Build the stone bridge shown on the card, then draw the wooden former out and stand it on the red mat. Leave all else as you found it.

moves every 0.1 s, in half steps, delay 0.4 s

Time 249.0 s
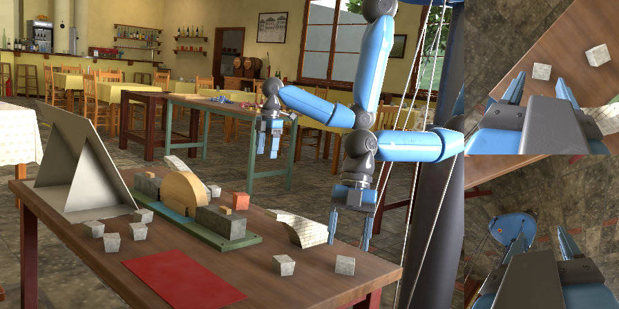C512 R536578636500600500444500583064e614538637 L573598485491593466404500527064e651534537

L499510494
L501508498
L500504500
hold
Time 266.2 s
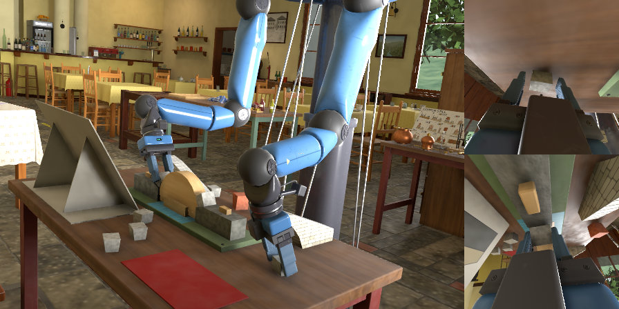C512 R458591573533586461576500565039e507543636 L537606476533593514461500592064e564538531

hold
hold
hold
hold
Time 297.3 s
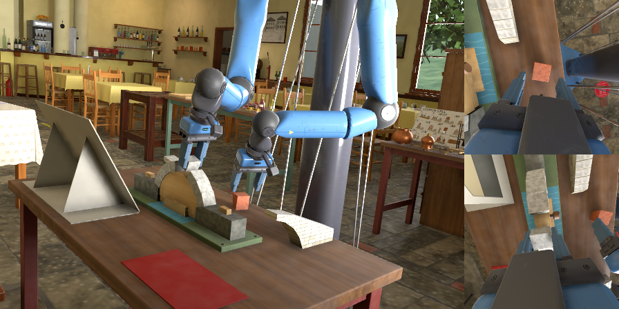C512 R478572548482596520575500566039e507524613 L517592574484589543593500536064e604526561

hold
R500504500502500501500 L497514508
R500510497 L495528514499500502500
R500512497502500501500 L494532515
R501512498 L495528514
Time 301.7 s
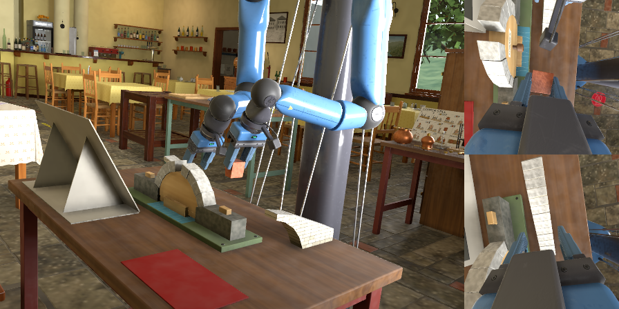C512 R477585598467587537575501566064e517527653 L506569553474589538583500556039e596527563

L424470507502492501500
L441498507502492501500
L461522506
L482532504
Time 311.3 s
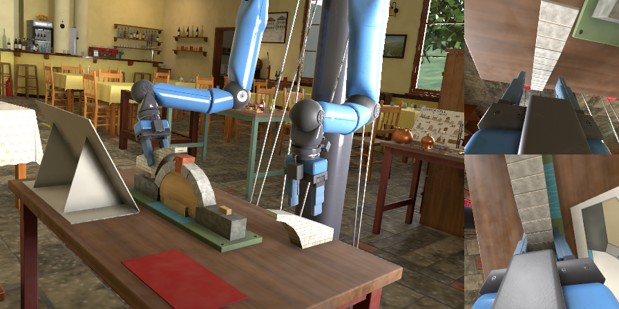C512 R453580578533587462424500435044e506528636 L553586515510599509436500577064e595526573

R499510502 L506552505
R500506500 L505540504
R502504501 L506528502498500499500
R502502501 L504518501
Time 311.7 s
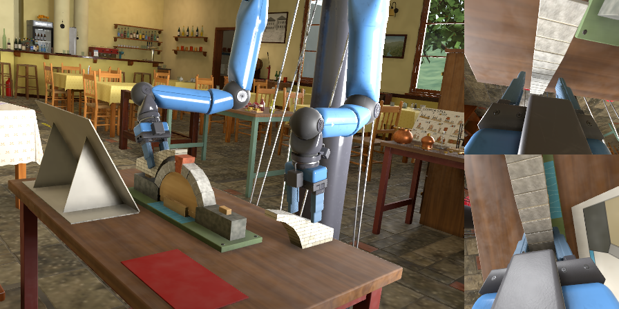C512 R453583579533587462424500435044e506528636 L553592516511599509436500577064e596526574

R502500501 L502510501500500500500
L502504501
hold
hold
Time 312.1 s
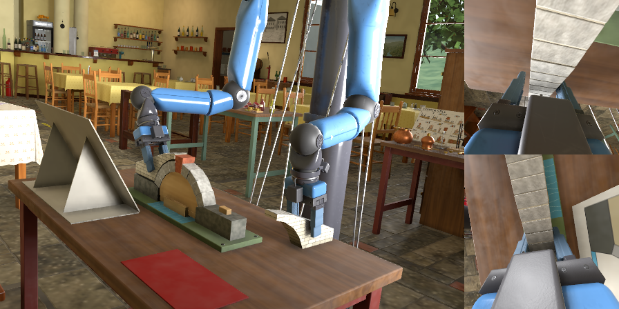C512 R453585579533586462424500435044e506528636 L554601516511599508436501577064e595526574

hold
R502500501500502500520 L502500501500500500464
hold
R502498501500500500500
hold
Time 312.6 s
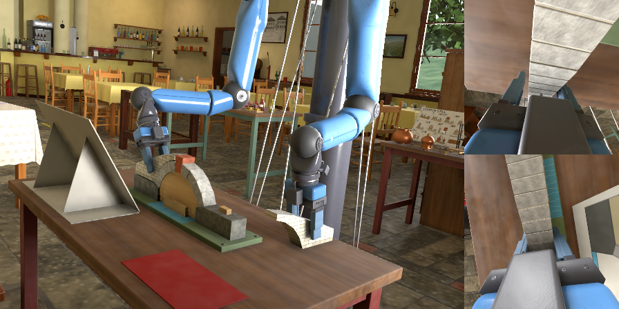C512 R453585578533586462424500435044e506528636 L554602516511599509436500577064e595526574

hold
R500500500
hold
hold
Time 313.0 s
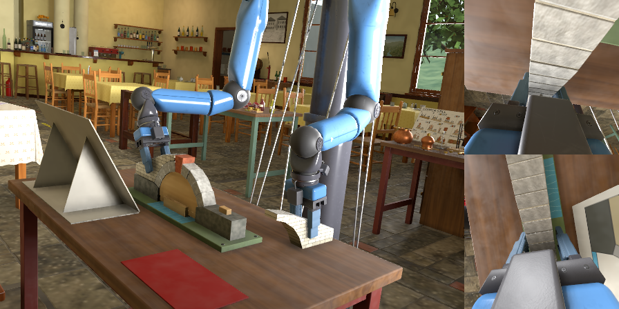C512 R453585578533586462424500435063e506528636 L554602517511599509436500577044e595526574

R494482508500500500486 L500490500
R486462517 L498480499500504500500
R482452522 L494472498500510500500
R482450524501504498500 L489472502502516501500
R487458518506512495500 L479466502500522503500
R495468511510520493500 L469462505499528502500
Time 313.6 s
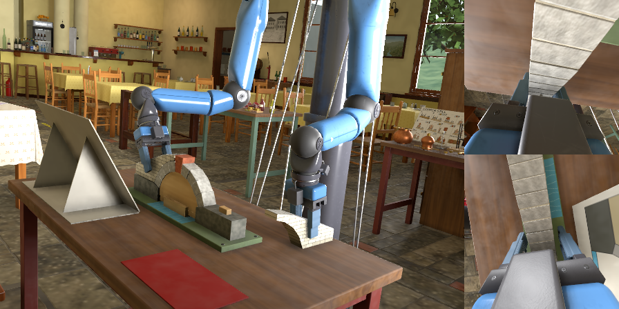C512 R453584579533586462424500435064e506528636 L555601517511599509436500577044e595526574

R508474506515526493500 L461462506500530500500
R521480505519528494500 L456464510500530500500
R533486502522528496500 L453462513499530502500
R542488500523528499500 L453464518499530502500
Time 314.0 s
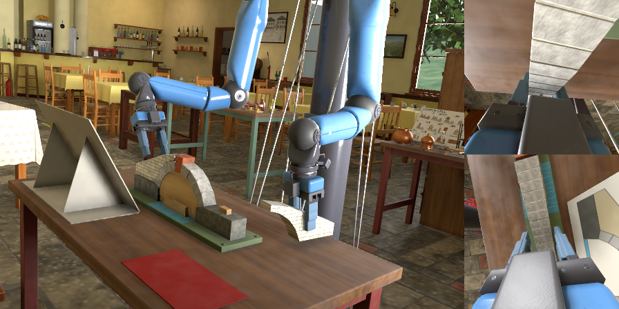C512 R449574583532587462421502439050e504528636 L552596517511599508446499584044e596526573

R550490502523528502500 L452466519499530502500
R555492503521528505500 L453468520500530500500
R558492505519528508500 L454470516500530500500
R557492509519528511500 L455474514499530502500
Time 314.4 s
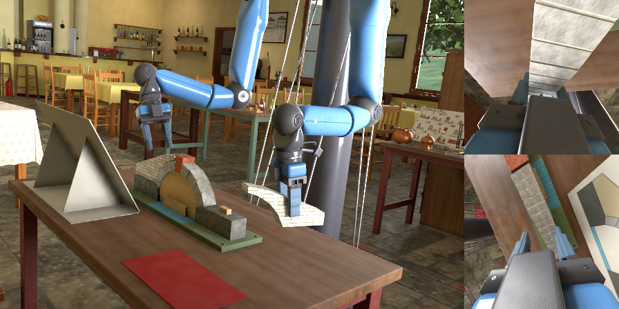C512 R453569584528590468410513458050e508528637 L543589519513599504467500595044e596527568

R552494510516528512500 L459478512499530502500
R546494508512528514500 L460480511500530500500
R536498504508530516500 L460482508502530501500
R528502503507530515500 L461484506502530501500
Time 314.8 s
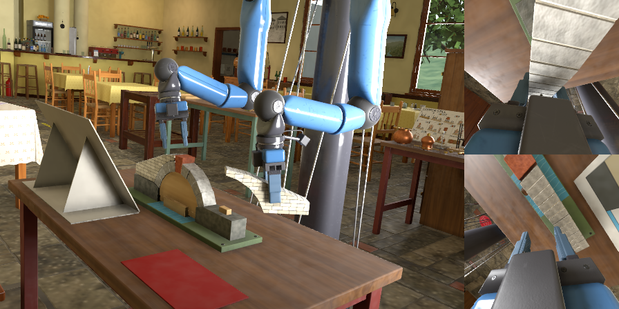C512 R465567585518596478403514481050e518528643 L532583523514599500491501600044e593528563

R520506500504532515500 L460484504500530500500
R515508493500532517500 L462484502500530500500
R511512488497530518500 L463486500500530500500
R509518484493530517500 L464488499500530500500
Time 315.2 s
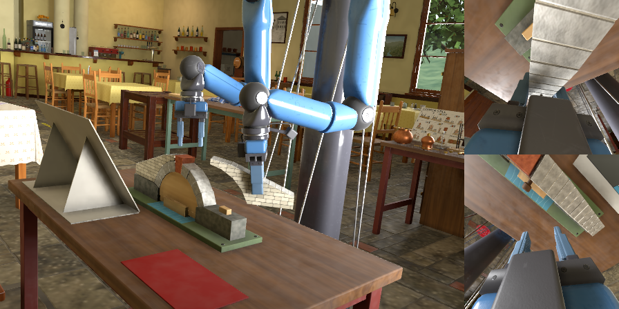C512 R475566586503599486400504504050e525527653 L523579525513599497514501599044e588528560

R505524479490530517500 L462488498500530500500
R505526472487528518500 L462490498500530500500
R506530465483526517500 L463492500500530500500
R508536461479526515500 L464492501500530500500
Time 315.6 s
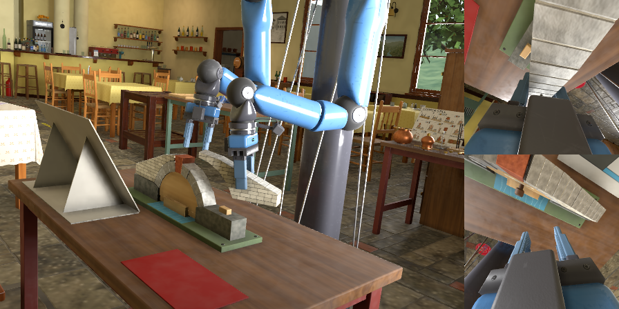C512 R479568585487599489404491528050e525525660 L514577525512599494537501593044e582528557

R512536459476524512500 L467494501500528500500
R516534457472520512500 L473500500500524500500
R522534456470518508500 L480502500500518500500
R524532460470518503500 L486504502500514500500
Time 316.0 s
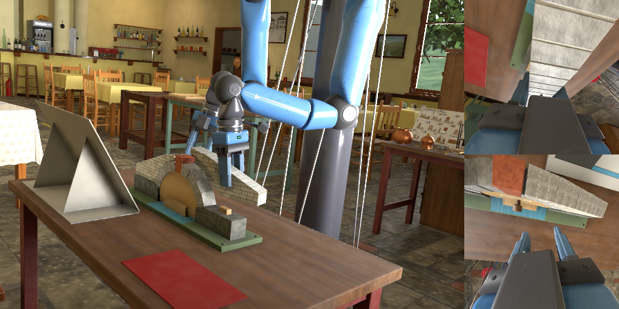C512 R480574578471594484415482549050e521525664 L506577525511599491558501581044e575528555

R519524470476516500500 L492504501500510500500
R514518481481512499500 L497504500500506500500
R508512489487510498500 L499504502
R505508494492506497500 L499502502500502500500
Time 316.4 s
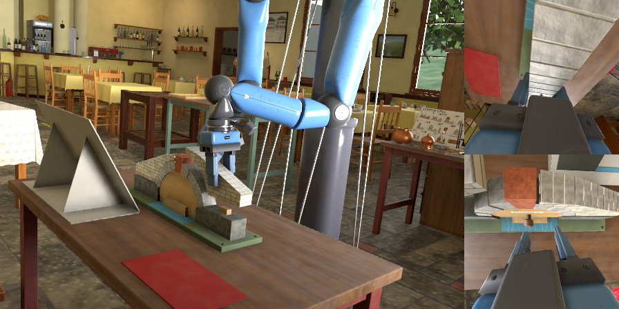C512 R483582569459587472426487566050e516525665 L500577525509599490572500569044e571527554

R501504496495504496500
hold
hold
L502494501
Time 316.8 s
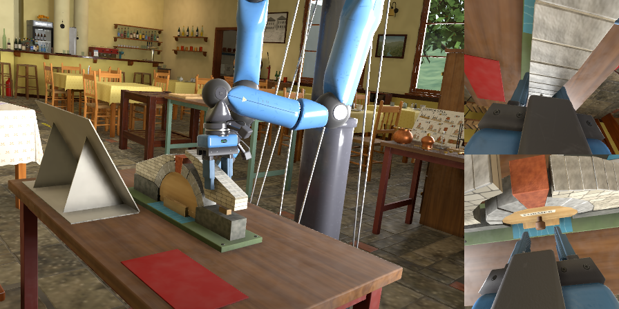C512 R486587564456582464434497575050e514525664 L499580525509599489576500565044e570527554

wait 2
R492514497500502500500 L500502500
R484530488 L500508500497498500500
R480536483499500502500 L500510500
R482534484 L500510500499500502500
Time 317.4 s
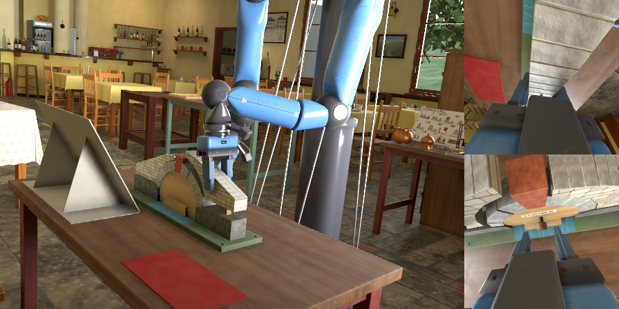C512 R486588563457582463435500576050e514525664 L499580525509599489576500565044e570527554

R485526489 L502508501
R492518494 L502504501
R495512496 L502500501
R497506498 L502498501
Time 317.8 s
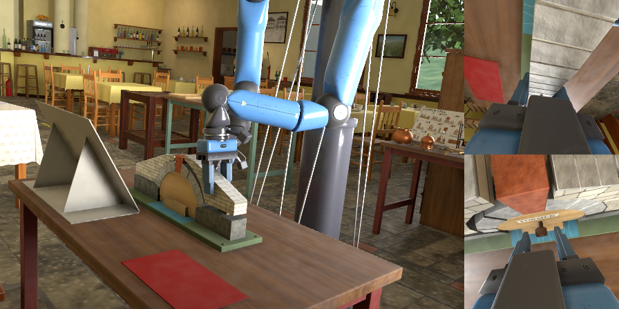C512 R482594560456582463435500576050e515526660 L498583525509599488576501565044e570527554

R498502499
R500500500
hold
hold
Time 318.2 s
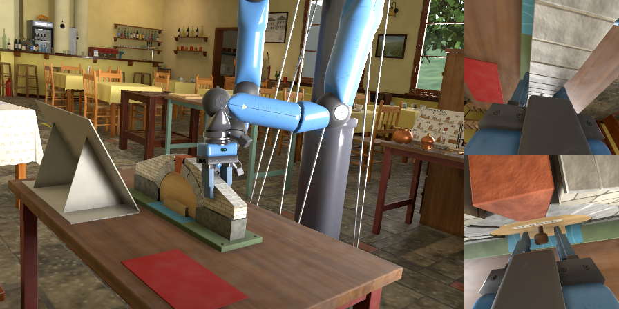C512 R480598559456582463435500576050e516527657 L499585525508599488576502565044e571527554

R502500501500500500462 L500500500500500500520
hold
hold
R500498500
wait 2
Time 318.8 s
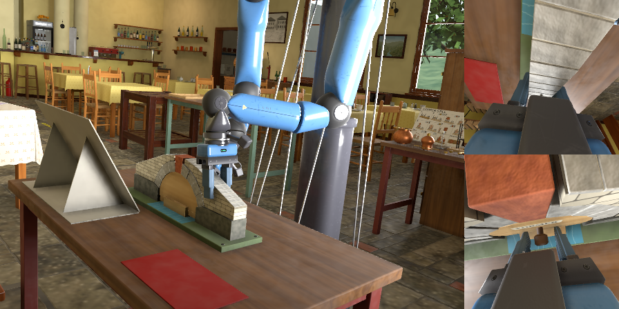C512 R480599558456582463435500576050e516527656 L499586525508599488576501565044e571527554

L502500501
hold
hold
hold
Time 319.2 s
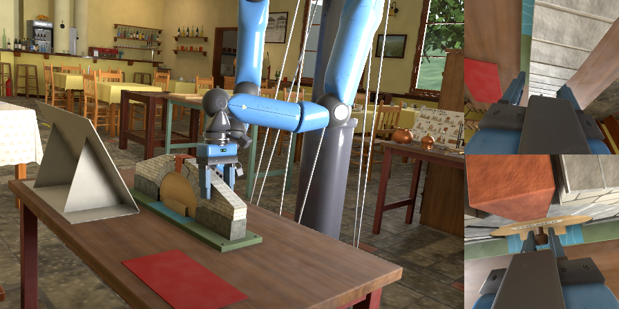C512 R480598558456582463435500576024e516527656 L499585525508599488576501565064e570527554

R502500504 L498478503
R507502507 L496454505
R510504510 L494440508
R512504511 L497436510
R512504511 L510448510
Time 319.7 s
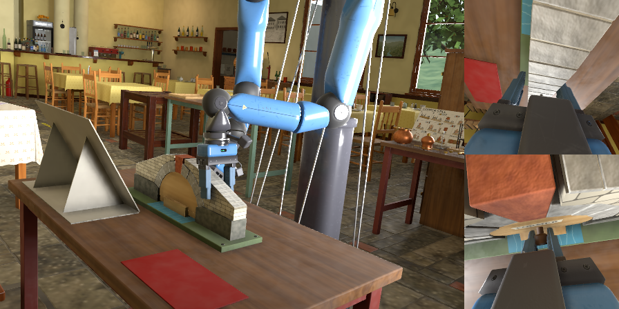C512 R480598558456582463435500576024e516527656 L499585525508599488576501565064e571527554

R513502512 L529468508502502501500
R520502517 L557492509503502502500
R525500520 L582508512503500502500
R528496523 L595516519506500502500
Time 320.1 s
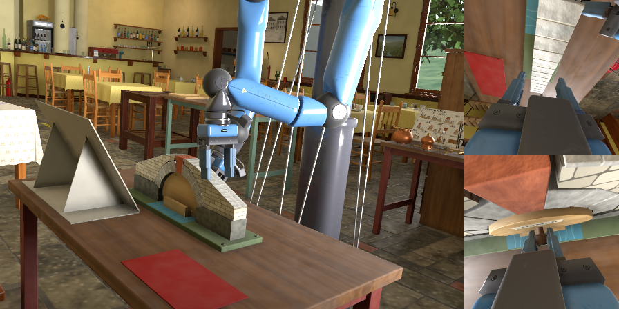C512 R482599560456582463435500576024e515527658 L498572527508599488576502565064e569527554

R526494522 L598520524506500502500
R518490516 L598520529505498504500
R510488510 L594518533505498504500
R506488505 L591518541506500505500
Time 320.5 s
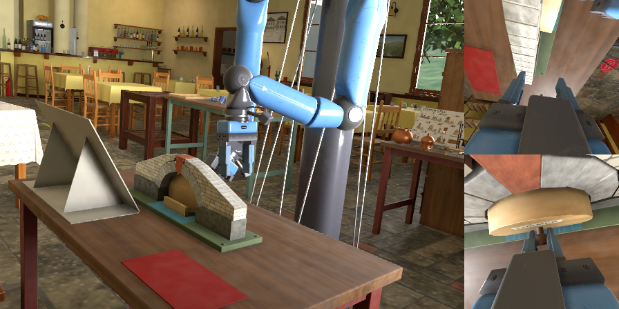C512 R487600564456582463435500576024e514526661 L512571529506599490576502565064e581528557

R503490502 L584516544506500505500
R502492501 L571514539508500503500
R502494501 L554510531506500502500
L538508522
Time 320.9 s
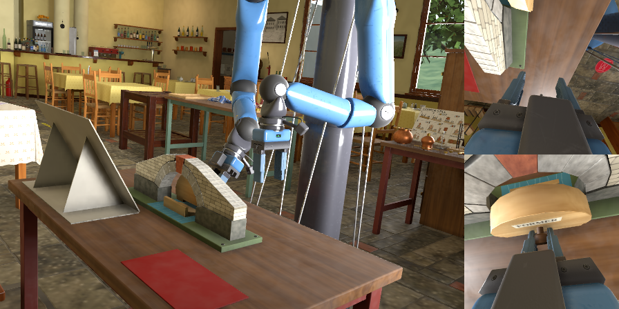C512 R490598567456582463435500576024e512525665 L533575536503600495576501565064e603526565

L525506513502500501500
L514504508
L509502504
hold
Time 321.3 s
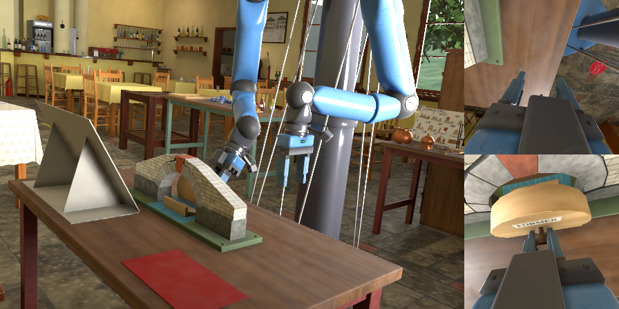C512 R491597568456582463435500576024e512525665 L548578544501600499576500565064e621519572

hold
hold
R502476501 L498484499500502500500
R505450504 L496466495499504502500
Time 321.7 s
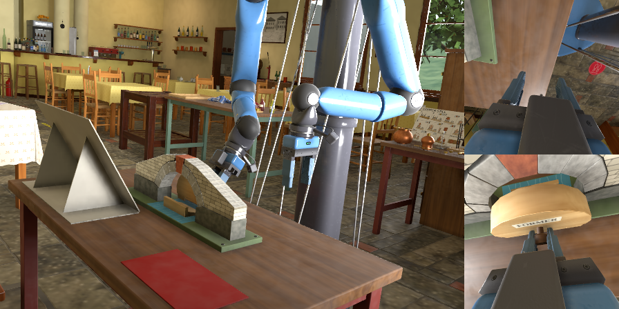C512 R491597568456582463435500576024e512525666 L551579545500600500576500565064e625516573

R513424507499500502500 L490448480495500506500
R519406511 L486438465492496511500
R522398514498498503500 L481440447488492516500
R520396510498496503500 L480448432484488518500
R511400488496494502500 L482454423482488514500
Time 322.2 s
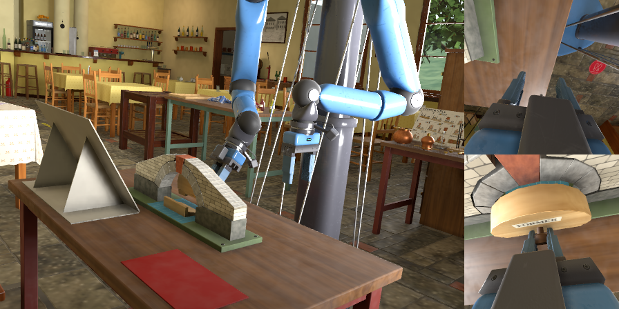C512 R491592568456582463435500576024e512524667 L550575545500600499577501564064e625516574

R501408464495494504500 L482456418482492512500
R490424436495492506500 L486458416483494510500
R479440413494490508500 L492460415485496507500
R476456399494490505500 L499460416485500504500
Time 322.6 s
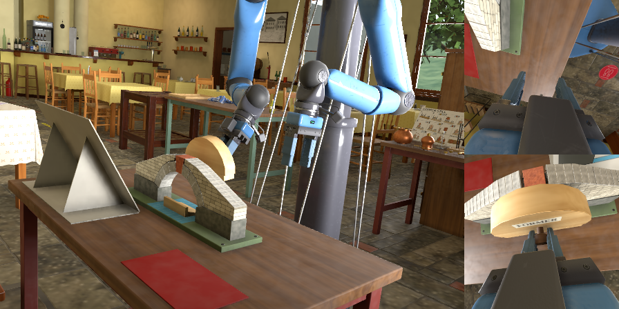C512 R496570570456581461434500575024e508522672 L547562534488599491572515568064e620517581

R479468396494492505500 L506460416484500501500
R484476395494494505500 L514460419483500500500
R488480393495494504500 L520460421484502498500
R493486394498494503500 L526458423485502497500
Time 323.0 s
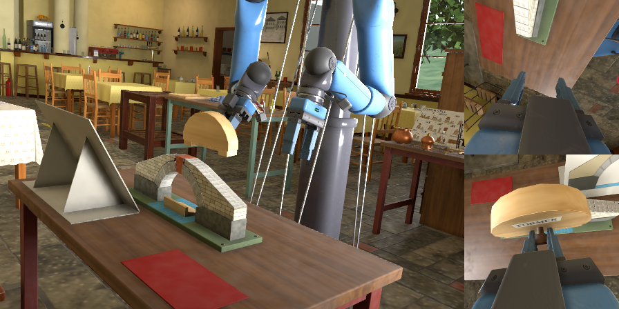C512 R494553558456578456429500571024e511526661 L544553515482596478567528569064e607521582

R496488393498496503500 L531458426486502495500
R497490392496496502500 L535462434486502495500
R500492391 L535468444486502495500
R500494391497498500500 L530474458489502495500
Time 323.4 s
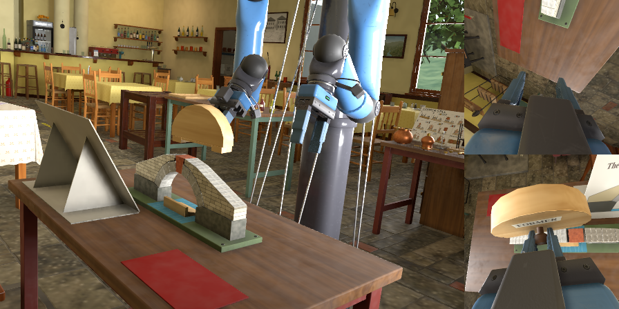C512 R490548534456575451426500567024e514528639 L546544497481593467568536564064e595525577

R500494394 L525480472492500494500
R503496394497498500500 L519488484494500495500
R503498394496496502500 L513492489495502496500
R502502395 L509496494
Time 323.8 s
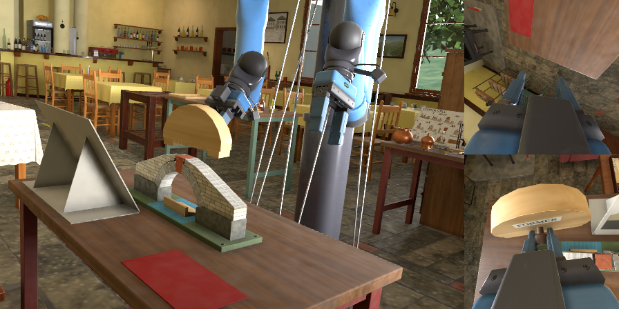C512 R488546510457574449424500565024e514525617 L554536482483589458570540559064e587528569

R502508398 L506500499
R503512411499498502500
R504516434
R503518458
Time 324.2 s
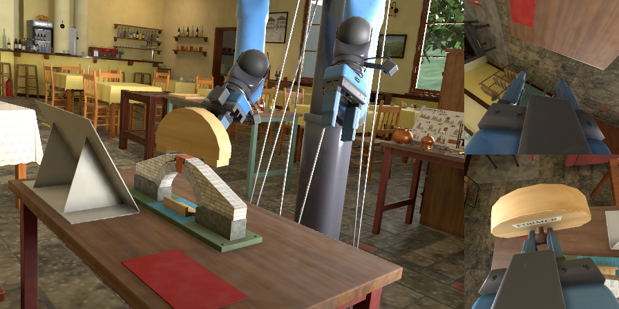C512 R488546486457574448423500564024e513517595 L558533477486588454572541556064e586528566

R503518475
R504514488
R504508495498498499500
hold
